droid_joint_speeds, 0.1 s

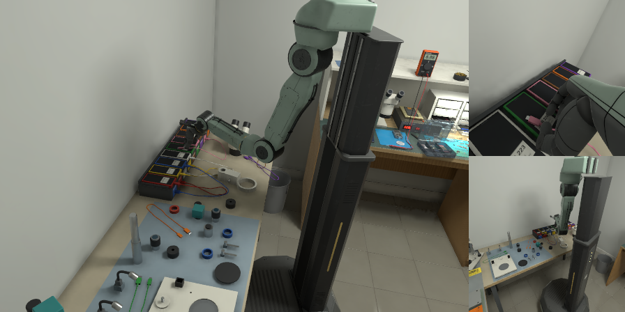R joints 44 10 87 -16 -59 56, 500 -441 849, 35 -1 -94, -1 -100 0, 5, tips 22 39 128, 24 74 131, 8 52 90, -14 48 79. Torso joints 729. Base. Camera 456 1127 1745, -11 -85 -52, -99 9 6

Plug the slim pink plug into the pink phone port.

[0.01, 0.01, -0.13, -0.02, 0.12, 0.03, 0.95, 0.000, 0.000, 0.000, 0.000, 0.000, 0.000, 0.000, 0.000, 0.000, 0.000, 0.000, 0.000, 0.000, 0.000, 0.000, 0.00]
